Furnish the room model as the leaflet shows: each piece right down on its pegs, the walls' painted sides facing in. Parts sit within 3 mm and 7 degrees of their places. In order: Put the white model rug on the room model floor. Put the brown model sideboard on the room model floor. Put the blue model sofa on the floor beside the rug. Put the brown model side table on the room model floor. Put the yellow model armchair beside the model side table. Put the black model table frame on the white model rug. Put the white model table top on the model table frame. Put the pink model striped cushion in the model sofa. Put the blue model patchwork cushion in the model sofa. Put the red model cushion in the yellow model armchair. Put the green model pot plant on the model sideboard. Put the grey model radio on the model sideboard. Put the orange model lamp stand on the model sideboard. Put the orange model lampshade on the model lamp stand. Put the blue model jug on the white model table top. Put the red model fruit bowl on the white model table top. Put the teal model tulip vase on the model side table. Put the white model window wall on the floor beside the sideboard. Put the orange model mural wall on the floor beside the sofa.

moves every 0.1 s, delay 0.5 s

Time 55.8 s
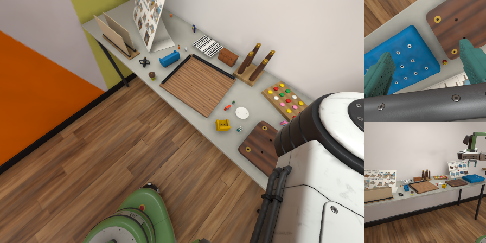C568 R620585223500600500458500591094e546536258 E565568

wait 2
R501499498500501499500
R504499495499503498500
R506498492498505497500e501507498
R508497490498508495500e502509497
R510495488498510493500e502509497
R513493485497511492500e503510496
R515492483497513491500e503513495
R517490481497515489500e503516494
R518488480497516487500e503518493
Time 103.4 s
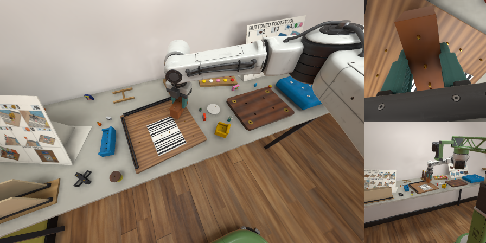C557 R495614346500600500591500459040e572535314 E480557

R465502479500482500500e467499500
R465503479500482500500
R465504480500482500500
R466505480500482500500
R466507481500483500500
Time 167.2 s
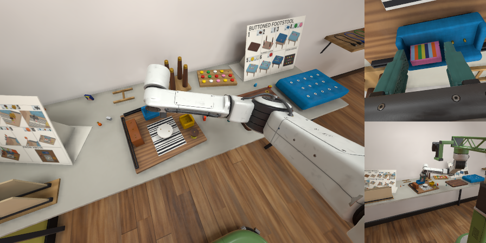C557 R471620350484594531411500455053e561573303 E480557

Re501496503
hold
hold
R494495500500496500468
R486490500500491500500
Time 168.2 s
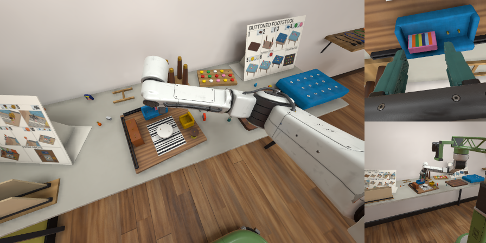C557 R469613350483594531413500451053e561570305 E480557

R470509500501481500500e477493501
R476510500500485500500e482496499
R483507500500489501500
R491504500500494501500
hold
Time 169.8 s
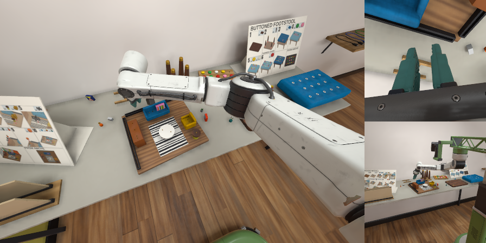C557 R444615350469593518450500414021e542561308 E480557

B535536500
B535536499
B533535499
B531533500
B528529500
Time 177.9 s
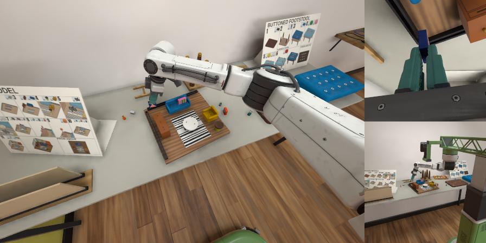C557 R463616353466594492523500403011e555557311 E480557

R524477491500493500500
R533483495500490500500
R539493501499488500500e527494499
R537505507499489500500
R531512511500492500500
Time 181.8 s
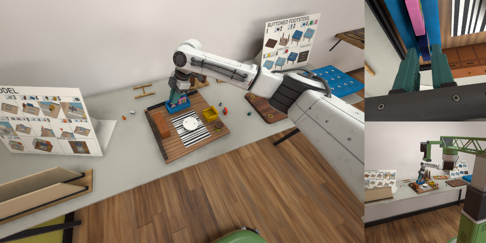C557 R488615355468594485545501411021e573559309 E480557

R509498500500501499526
R519496502500502498500
R533494504501503497500
R543492504502504496500e533494492
R551492503502506495500e537493490
R554493503502506495500e537493488
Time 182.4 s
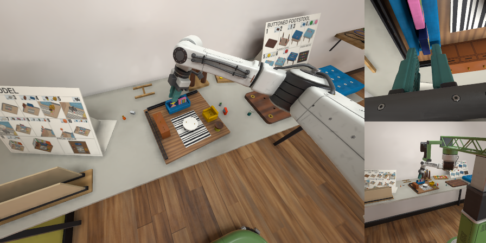C557 R489613355468594485545501411021e574556309 E480557

R555496504502506494500e535494486
R556498503502507493500e532495486
R555503502502509492500e530496485
R554508501502510490500
R551517498502511489500
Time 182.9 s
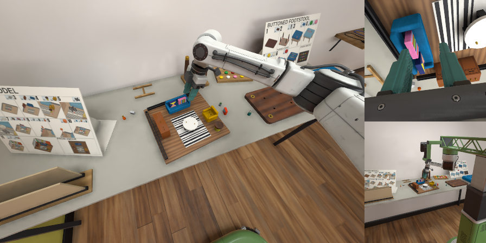C557 R510609357474596490538501407045e587554306 E480557

R546525495502511490500
R539531491502509491500
R531533489501507493500e512511486
R520527491500504496500
R511517494
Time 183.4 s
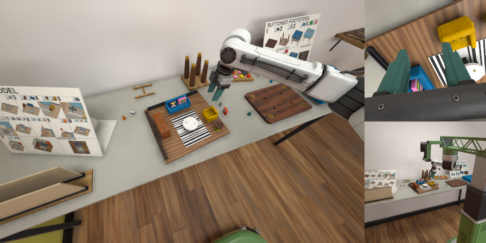C557 R539611358487599497523500403047e605552298 E480557

R505508497500500499500
R502503498
R500501499
hold
hold
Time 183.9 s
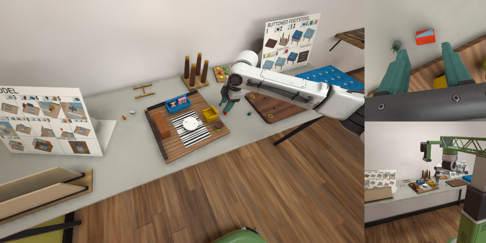C557 R556626354499600500510500400047e613558290 E480557

hold
R501506501
R501513501501499500500
R500515501
R501512501
R500507500
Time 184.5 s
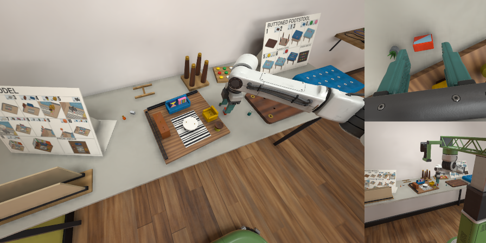C557 R557628353500600500510500401047e613559289 E480557

hold
hold
R500499500500500500476
hold
hold
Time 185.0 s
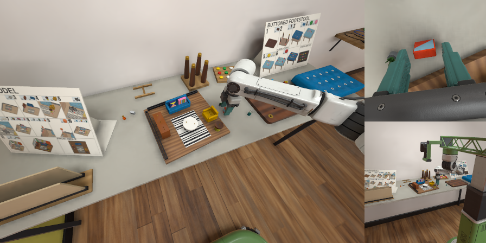C557 R557633354500600501511501401047e612562288 E480557

hold
hold
hold
hold
hold
hold
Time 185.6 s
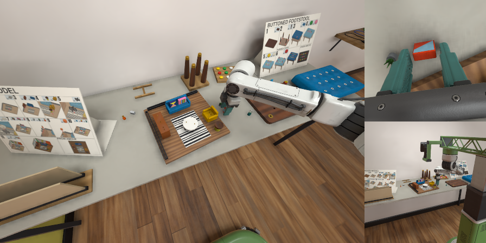C557 R557634353500600501511501401036e612562288 E480557

R500500500500500500490
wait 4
R500493499
R499484499500499500500
R494474498500496500500
R489467497499493500500
R482461494500491500500e500477511
R476460491500489500500
R469465486500487500500
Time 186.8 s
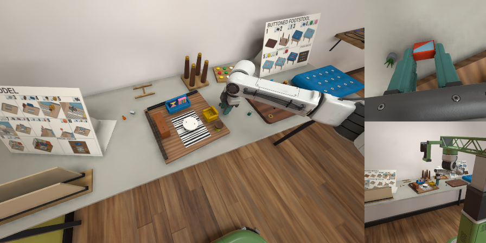C557 R557633353500600501511501401029e612562288 E480557

R465475481499486500500
R466494480499487500500
R471510482499489500500
R482516488500493500500
R492514494500496500500
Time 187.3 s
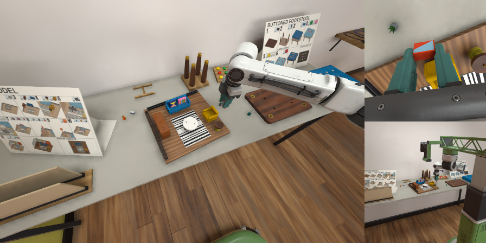C557 R549615351500600501524501403029e613552292 E480557

R497509498
hold
R500501500
hold
hold
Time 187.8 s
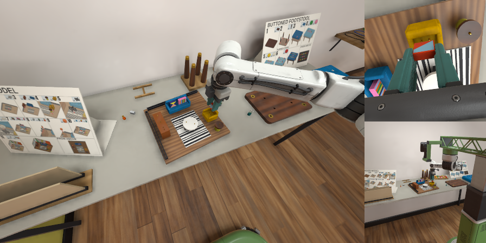C557 R534613342500600500544500410029e607552296 E480557

hold
R501502500
R501505501501500501500
R500507501e501501499
R500506500
R500506499
R500506499
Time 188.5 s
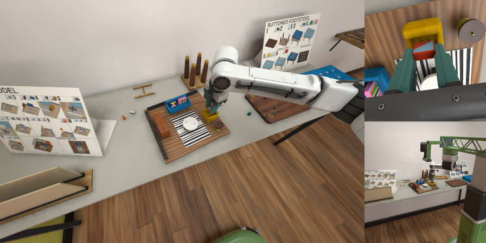C557 R533616341500600500545500411029e606554296 E480557

R500505500
R500503500
R500502500
hold
hold
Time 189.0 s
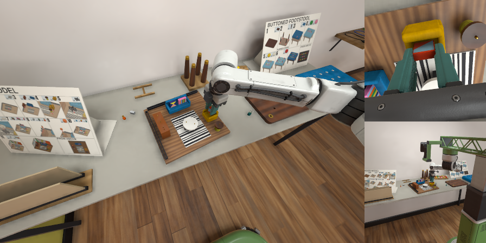C557 R533619342499600501545501411029e607555296 E480557

R500501500500500500510
hold
hold
hold
hold
hold
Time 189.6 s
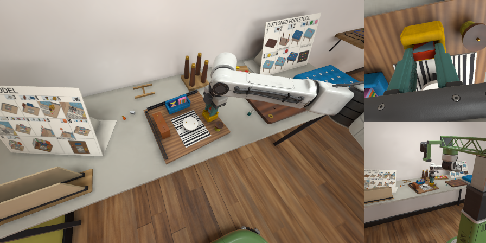C557 R533621342499600501545501411029e606556295 E480557

R500496500
R500490500
R500486500
R500486499
R500489499
hold
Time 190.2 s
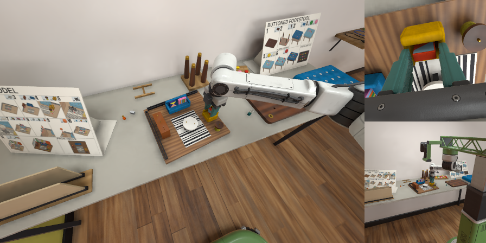C557 R533621342499600501545501411039e606556295 E480557

hold
R500500500
hold
R503498503500500500493
R507496509500501500500
